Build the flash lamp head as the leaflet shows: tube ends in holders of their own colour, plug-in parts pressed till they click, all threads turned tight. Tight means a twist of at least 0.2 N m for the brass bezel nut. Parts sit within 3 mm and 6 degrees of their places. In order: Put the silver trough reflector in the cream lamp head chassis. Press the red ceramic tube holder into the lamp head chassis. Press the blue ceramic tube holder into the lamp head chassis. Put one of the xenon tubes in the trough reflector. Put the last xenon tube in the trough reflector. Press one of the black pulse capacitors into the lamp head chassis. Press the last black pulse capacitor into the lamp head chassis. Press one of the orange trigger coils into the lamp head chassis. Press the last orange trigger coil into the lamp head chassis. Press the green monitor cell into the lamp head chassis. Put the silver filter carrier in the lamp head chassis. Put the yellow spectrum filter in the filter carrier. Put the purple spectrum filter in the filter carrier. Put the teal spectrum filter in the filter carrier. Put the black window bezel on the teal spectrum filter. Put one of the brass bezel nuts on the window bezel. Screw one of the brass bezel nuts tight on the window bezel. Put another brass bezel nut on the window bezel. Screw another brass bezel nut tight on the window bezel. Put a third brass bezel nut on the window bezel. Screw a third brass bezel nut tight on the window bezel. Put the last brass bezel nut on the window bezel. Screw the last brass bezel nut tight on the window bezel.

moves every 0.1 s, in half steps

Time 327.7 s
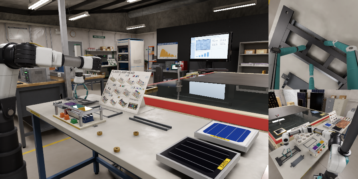C511 R377593635488599511571516431076t500466697i546519699m454518699e431516551

Ri479496498m521496498
Rt500498500i480496498m520496498
Rm521496498
Rt500501500i478495497m522495497
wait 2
R496480496
R493460493t500499500
R479432484i479496498m521496498
R467410473i480496498
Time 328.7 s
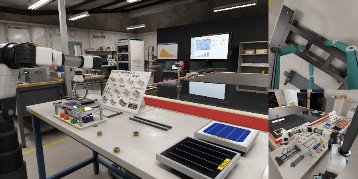C511 R376589635488599511571516431076t500465697i546518699m454518699e432514551

R449394463i479496497
R440386456t500501500i478495497m522495497
R434388453
R438398458
R449418465
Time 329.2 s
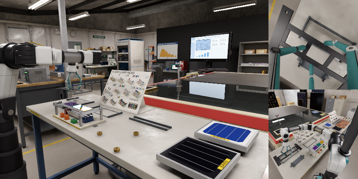C511 R367570628488599512571516431076t500466697i546518699m454518699e432504551

R463440472t500499500m522496497
R477462484i480496498m521496498
Rt500498500i480497498m520497498
Rt500499500i479496498m521496498
Rt500501500i478495497m522496497
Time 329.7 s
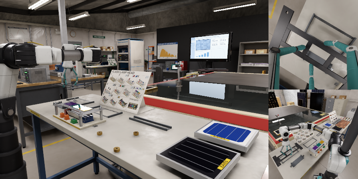C511 R361561623488599511571516431077t500464697i546518699m454518699e431501552

R496496498m522495497
hold
hold
B500500498
Rt500499500i479496498m521496498 B500500490
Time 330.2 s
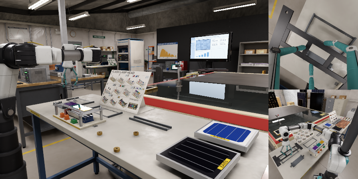C511 R361560623488599511571516431075t500466697i546518699m454518699e431501552

B500500480
Ri480497498m521497498 B500500469
Ri479496497m522496497 B500500459
Rt500501500i478496497 B500500449
B500500440
